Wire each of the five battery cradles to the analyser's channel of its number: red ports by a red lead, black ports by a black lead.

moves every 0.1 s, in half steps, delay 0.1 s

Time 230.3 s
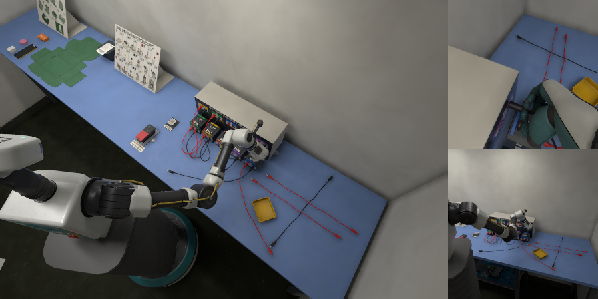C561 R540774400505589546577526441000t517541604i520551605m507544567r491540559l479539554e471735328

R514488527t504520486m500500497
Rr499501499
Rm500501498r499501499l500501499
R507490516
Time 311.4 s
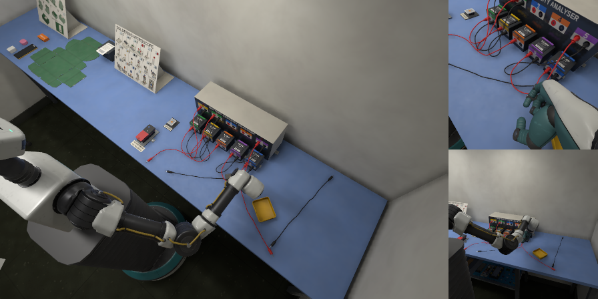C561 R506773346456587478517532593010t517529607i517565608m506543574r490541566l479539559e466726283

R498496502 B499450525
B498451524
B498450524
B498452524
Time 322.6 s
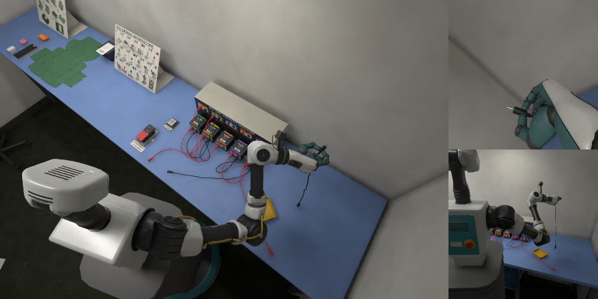C561 R574679350581518556557499418001t517534606i519555608m507545562r490543556l478542551e514735299

R386440525489488496500
R390440524484484501500
R401444521481482505500
R418454516481482505500
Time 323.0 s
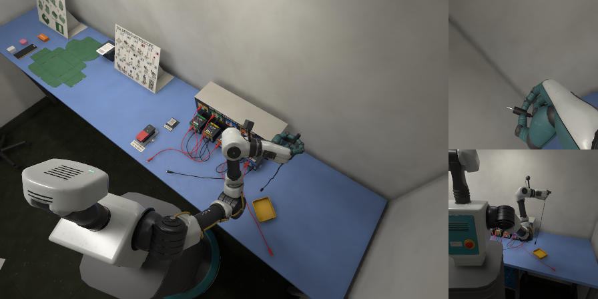C561 R552667355575523562565492424001t517534606i519555608m507545562r490543556l478542551e496735325

R445468511486486502500
R473482503t501507495i503487492r500501500
R492492499498498500500t501502498i502492495r500501499
Rr500501500
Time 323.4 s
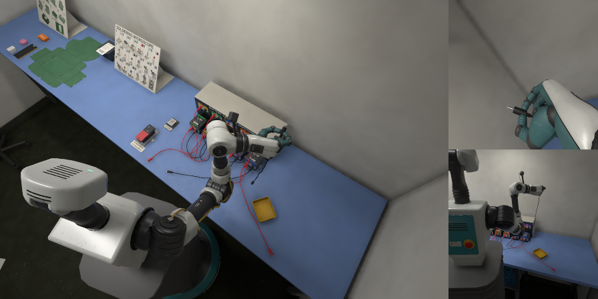C561 R545664357571528565570488429001t517534606i519555608m507545562r490543556l478542551e489732333

Rt500502498
hold
hold
hold
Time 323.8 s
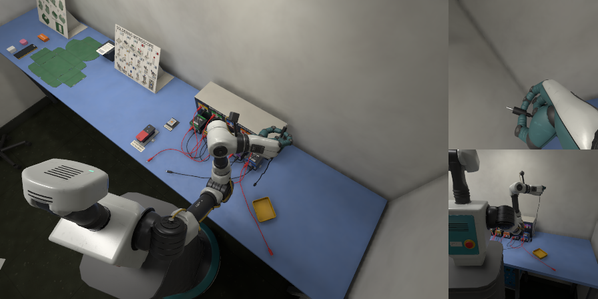C561 R545664357571528565570488429002t517534606i520555608m507545562r490544556l478542551e488732333

B500505497
B501515492
B502526486
B502536480
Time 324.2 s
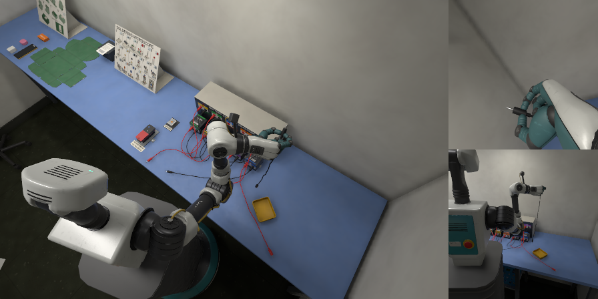C561 R544664355572529564569488428002t517534606i520555608m507545562r490544556l478542551e486732334

R483494505 B503546475
B504554471
B505560468
B505564465
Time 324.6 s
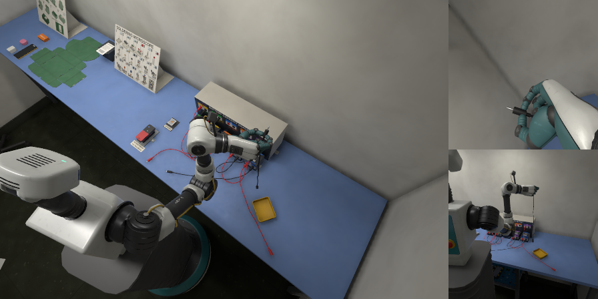C561 R526664353577528557562488423002t517534606i520555608m507545562r490544556l478542551e467732337

B505567463
B506568461
B506567463
B505565464
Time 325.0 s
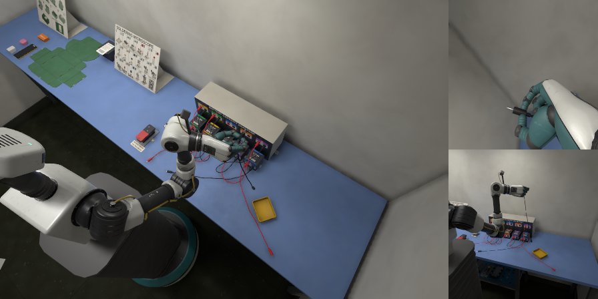C561 R509664351582528550554488417002t517534606i520555608m507545562r490544556l478542551e451732339

B505561466
B504556469
B504549473
B503540478
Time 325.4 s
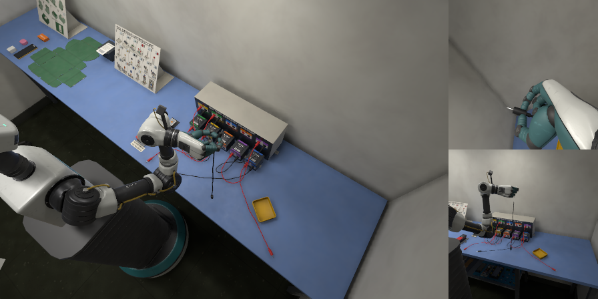C561 R491664352587528541546488412002t517534606i520555608m507545562r490544556l478542551e433732344

B502530483
B501519490
B500509495
hold
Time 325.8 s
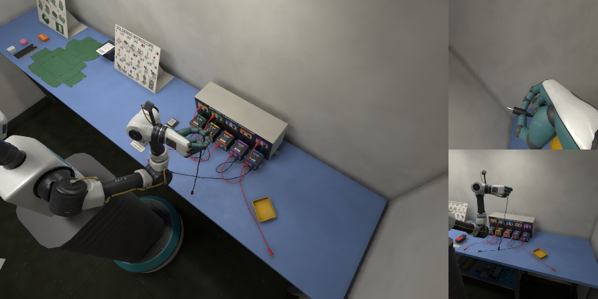C561 R483664353588528537542487410002t517534606i520555608m507545562r490544556l478542551e423732348

hold
hold
hold
hold
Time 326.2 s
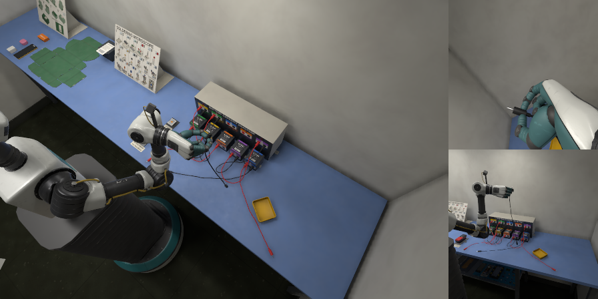C561 R484664351588529538542488410002t517534606i520555608m507545562r490544556l478542551e423732348

hold
hold
hold
hold
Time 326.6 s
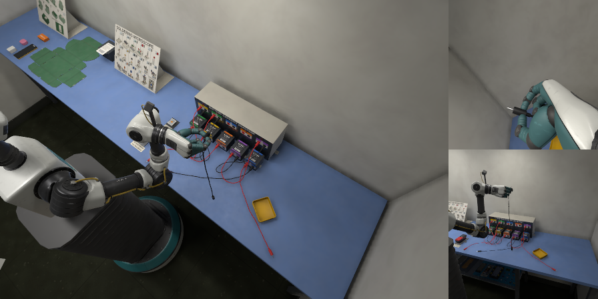C561 R484664352588528538542488410002t517534606i520555608m507545562r490544556l478542551e423732348

hold
Rt501503497
hold
hold
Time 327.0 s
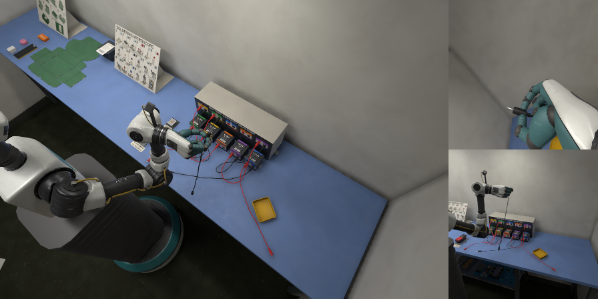C561 R484664352588528538542488410002t517534606i520555608m507545562r490544556l478542551e423732349

hold
R510516510502498498500
R524538525504496499500
R536566539506492499500
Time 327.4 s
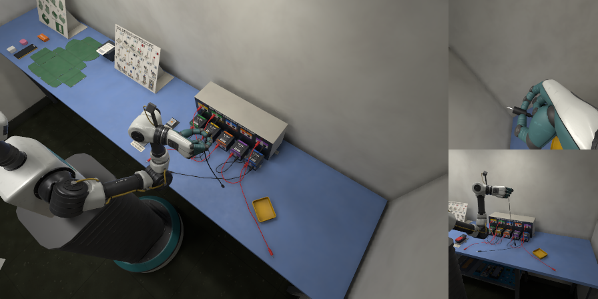C561 R486668354588527539543489411002t518534606i520555608m507545562r490544556l478542551e422735346

R538584549510486502500
R528594558513482508500
R518596562514480513500t501504497i501490494
R503596563513478517500t501503498i501491495
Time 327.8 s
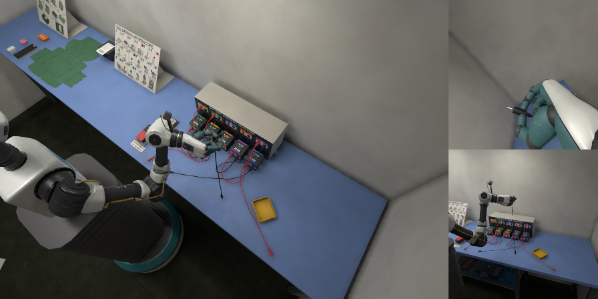C561 R493684364583527549552496415002t518534606i520555608m507545562r490544556l478542551e417743338

R493596562513478520500i500492495
R483596560510478524500t501504497i500490494
R476600557505480527500t501503498i500492495
R469600549501482531500t501503497i500491494
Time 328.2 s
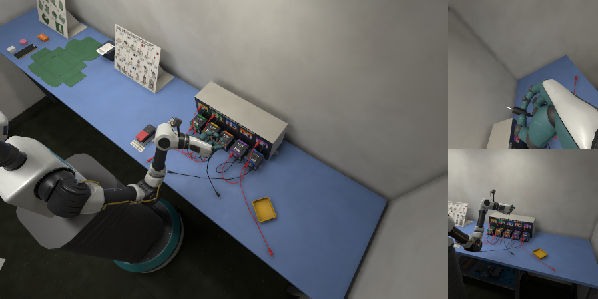C561 R490708379568536564564514425002t518534606i523555609m507545562r490544556l478542551e405752336

R463600540499484530500
R458600533495486532500
R454600529490486533500t500502498i500492495
R455602527484486532500
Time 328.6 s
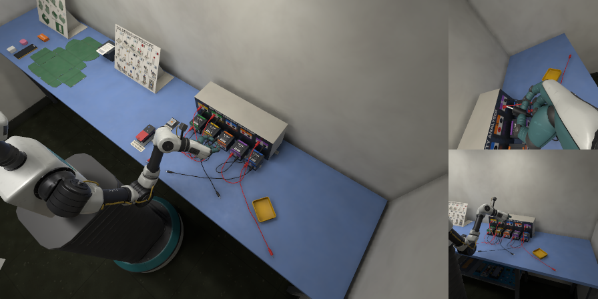C561 R482730387551552569567526431002t519534606i520556608m507545562r490544556l478542551e396755336

R459604525482486531500
R467606527479486529500
R475610526477484526500
R488610524475484524500
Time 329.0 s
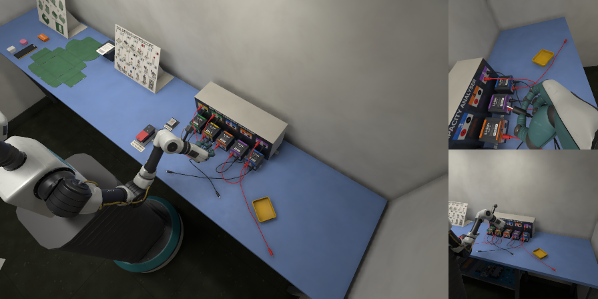C561 R474753392531570564568530434002t519534606i520556608m507545562r490544556l478542551e390757336

R498612524474486522500t500503497i500491494
R508612526475486518500
R516610527477486516500t500505497i502490494
R523598530481488513500t500507496i503488493
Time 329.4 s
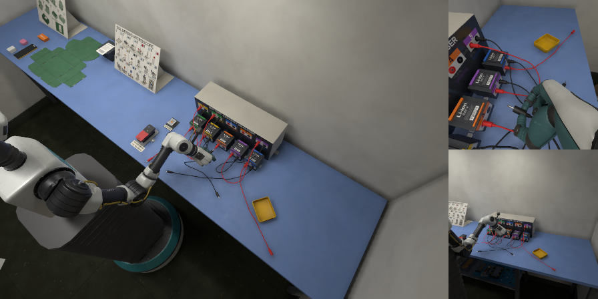C561 R475775396516582554571529435002t519534606i519555608m507545562r490544556l478542551e391757336

R528588535486488512500t500509495i503487492
R526562535492490509500t500510494i503485490
R523538530497494506500t501512493i504484489
R521522530500496502500
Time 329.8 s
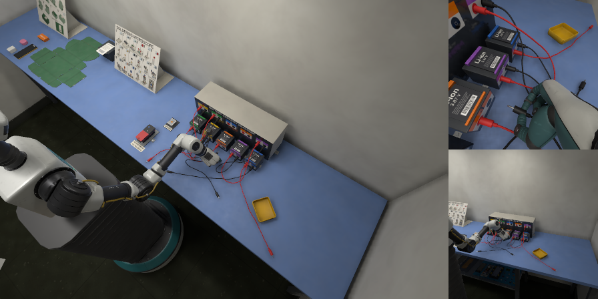C561 R480793403505588548573529438001t519534606i519555608m507545562r490544556l478542551e399752342

R520516528
R511508516500498500500t500511493
Rt500507496i503487492
Rt499502498i502492495
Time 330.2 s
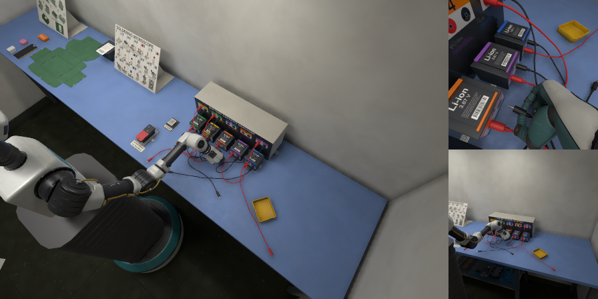C561 R483796407504588547574529440001t519534606i519555608m507545562r490544556l478542551e402749346

hold
hold
hold
hold
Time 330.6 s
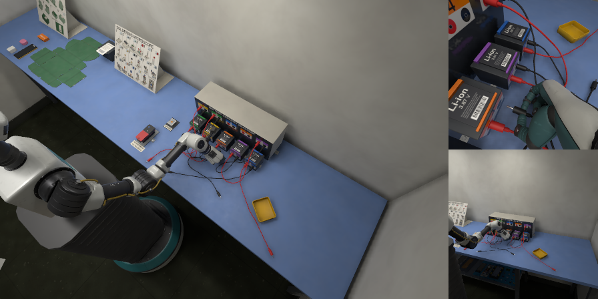C561 R483796407504588548574529440002t518534606i520556608m507545562r490544556l478542551e402749346

R498498500
hold
hold
hold
R505498505496496501500
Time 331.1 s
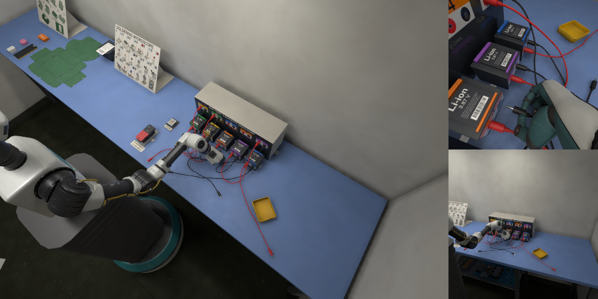C561 R483796407504588548574529440002t518534606i520556608m507545562r490544556l478542551e402749346

R510498512493492503500
R510498514495492503500
R506498511
R505496509
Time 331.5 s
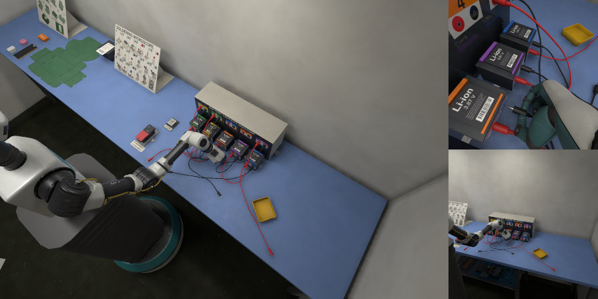C561 R485797409500589545576529442002t518534606i520556608m507545562r490544556l478542551e405745349

R505494507500500500500
R501496504
R500496502
hold
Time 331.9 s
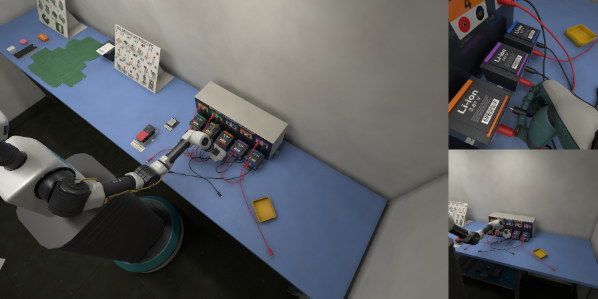C561 R486797410500589545576529442002t518534606i520556608m507545562r490544556l478542551e406744350

hold
R497494504503500496500t500505497i501489493
R495492505507502493500
R497492508t500507496i501487492
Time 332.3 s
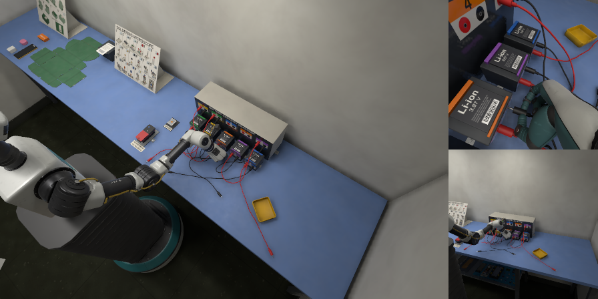C561 R486796410500589545576529442002t518534606i520556608m507545562r490544556l478542551e406744350

R500492510t501509494i501485489
R502492513t501511493i502483487
R504494513t501513492i503481486
R506494513t502516490i505479484
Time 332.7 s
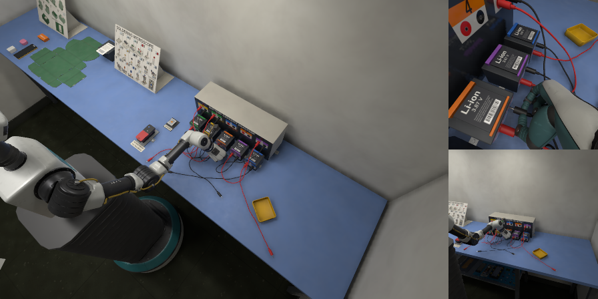C561 R487796411503588547576529442001t517534605i519556608m507545562r490544556l478542551e405744350

R508494514t502518489i505478482
R505492515
R507490517
R506490521i505478483
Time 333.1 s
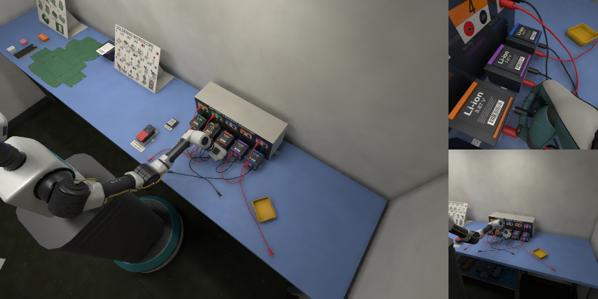C561 R487796412503588547576529442001t516535605i519556608m507545562r490544556l478542551e406743351

R508488524
R510490526
R512490526
R508490522
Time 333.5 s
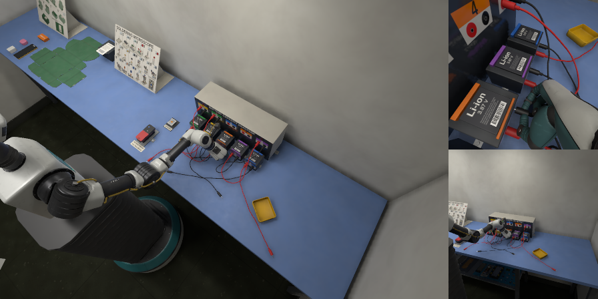C561 R488796414503588547576529441000t514535605i519556608m507545562r490544556l478542551e407741353

hold
R501492508509502493500
R496492499514504488500
R496494497512502492500
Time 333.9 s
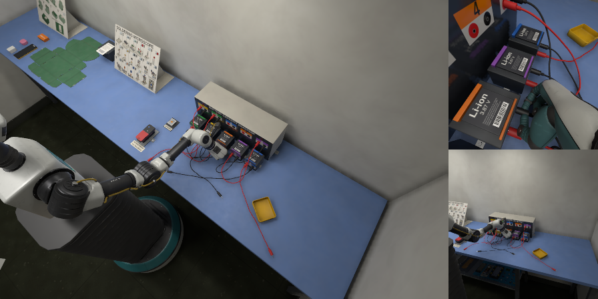C561 R488796414504587548576529441000t514536605i519556608m507545562r490544556l478542551e407742352

Rt505518488i505478483
hold
hold
Rt502510495i502488492
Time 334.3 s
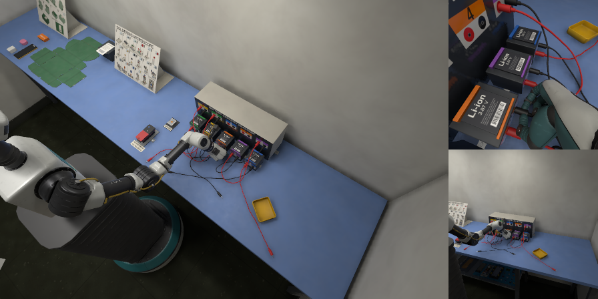C561 R488796414507585553576529442000t516535605i519556608m507545562r490544556l478542551e404745349

Rt499500500i500499500
Rt499498500i499502500
Rt499495500i497503499
Rt500490501i498510499m500499503r500499502l500499501
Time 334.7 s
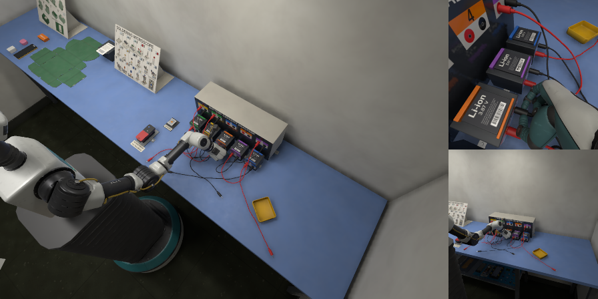C561 R488796414508585553576529442003t515534606i519559609m507545562r490544556l478542551e404745349

Rt501490501i498510498m500498507r500498506l501498505
Rt502497501i499507499m500498508r500498504l500498504
Rt502501500m500499507r500498506l501498504
R495490493500502500500m500500505r500499505l500499504
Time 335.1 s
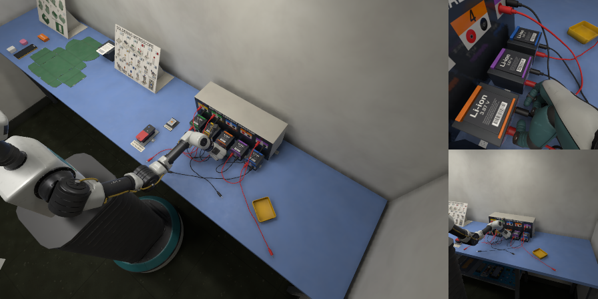C561 R488796414508585553576529442014t517526607i517568607m507543570r490541561l478540555e404745349

R493478484498506500500r500499505
R493466472496510499500i500499500m500501502r500500502l500500503
R496460463496514501500r500500501
R507456446496522501500
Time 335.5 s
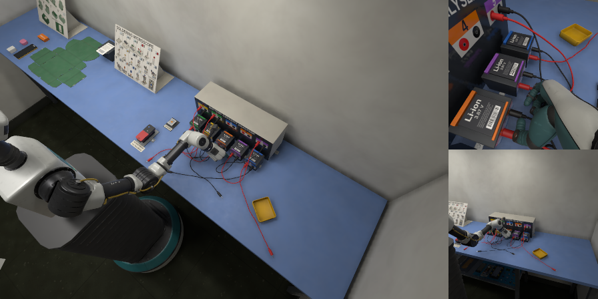C561 R488792410510585551573528438014t517527606i517568608m507544574r490540565l478539559e403746348

R517450424494530499500
R526448407492536499500
R532448400492540497500
R534450398494544497500
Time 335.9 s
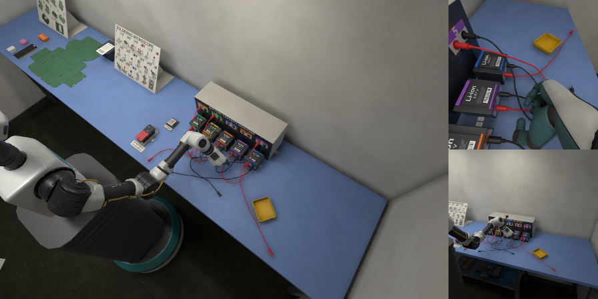C561 R494781391523588543555524420013t517527606i517567607m507544574r490540566l478539559e407749341

R534452398495546495500
R536452397497548493500
R536454397497550493500
R536454399499550492500
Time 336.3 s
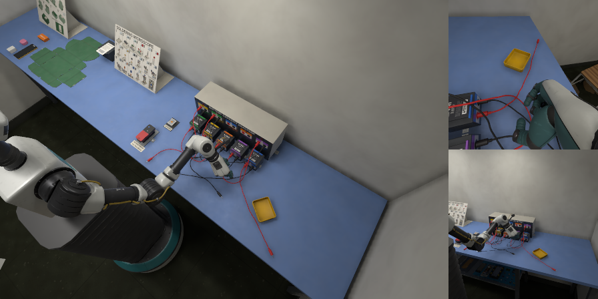C561 R502772370539587530526521406013t517527606i517567607m507544574r490540566l478539559e415748333

R536454401500550490500
R532458410500544490500
R525466427499536492500
R515474450499524494500
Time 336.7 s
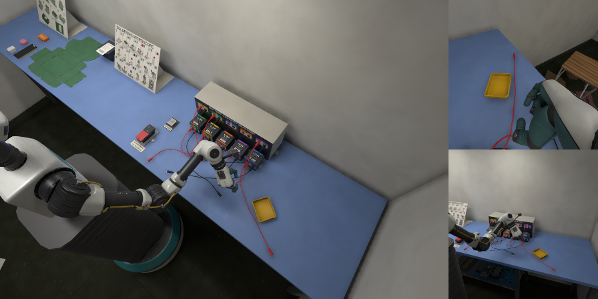C561 R510764351552584517498521402013t517527606i517567607m507544574r490540566l478539559e423744326

R504486476
R499494496500502498500
hold
hold
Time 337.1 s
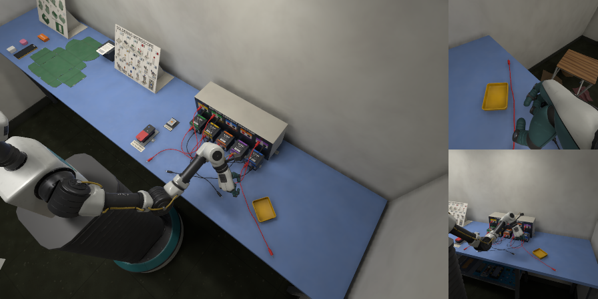C561 R511763348554583514493521402013t517527606i517567607m507544574r490540566l478539559e424744324

B500501501
B503508505
B509521513
B514535522
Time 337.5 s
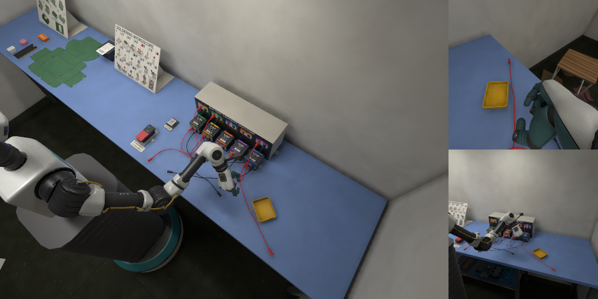C561 R510763350553583515494521402013t517527606i517567607m507544574r490540566l478539559e423744326

B518546529
R492494513 B521554534
B522556535
B520552533
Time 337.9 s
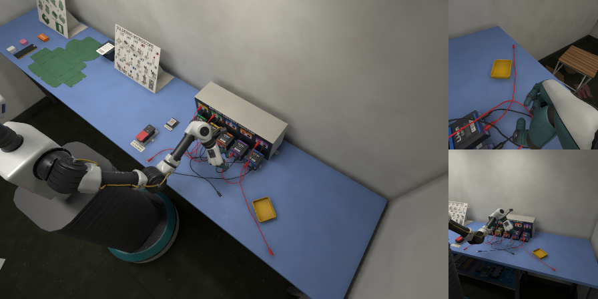C561 R495763385552583519503521402013t517527606i517567607m507544574r490540566l478539559e413744349

B517543527
B512531520
B506515510
hold
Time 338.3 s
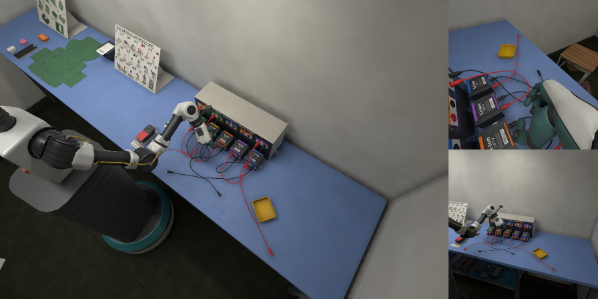C561 R482763412551583522510520403013t517527606i517567607m507544574r490540566l478539559e401744371

hold
hold
hold
hold
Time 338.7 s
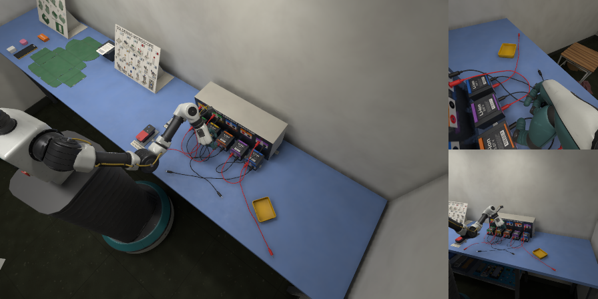C561 R483763410550583523510521403013t517527606i517567607m507544574r490540566l478539559e401744373

hold
hold
hold
hold
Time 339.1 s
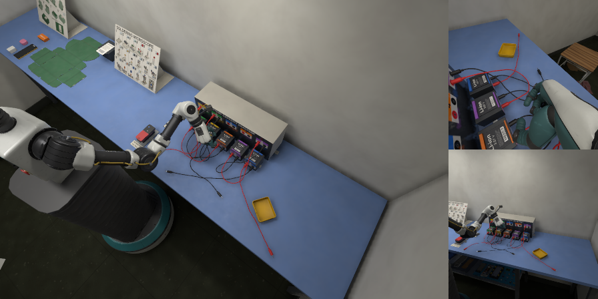C561 R482763411551583523510521403013t517527606i517567607m507544574r490540566l478539559e400744373

hold
R498504477499504496500
R498514453497506491500
R499522423496510487500
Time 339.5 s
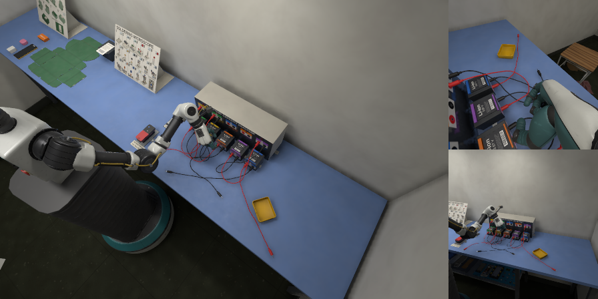C561 R483765406553582521508520402013t517527606i517567607m507544574r490540566l478539559e400745368

R501524403496512485500
R505524391495514485500
R509522392490516488500
R514520395487520494500
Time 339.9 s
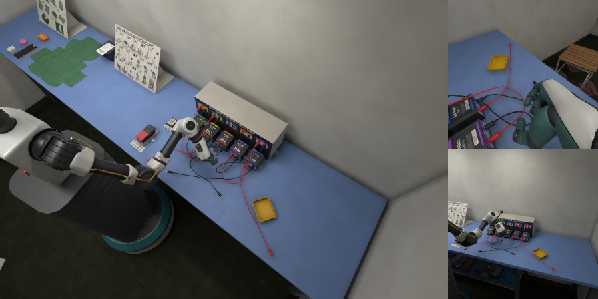C561 R484770388562577514502516401013t517527606i517567607m507544574r490540566l478539559e401748353

R520520396484522497500
R524520397484526501500
R519526400485528505500
R503544413487528514500
